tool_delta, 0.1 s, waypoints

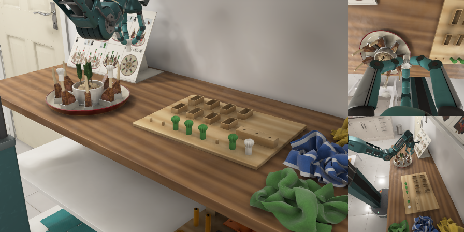R -159 330 1412, -2 100 -4, 38 -3 -93, 19, tips 0 -16 152, 16 9 152, -16 9 152. Base. Camera 1415, 0 40 92, 100 1 0

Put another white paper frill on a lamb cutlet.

R466414500502503511486t500508496i490495495m510495495 B500500500
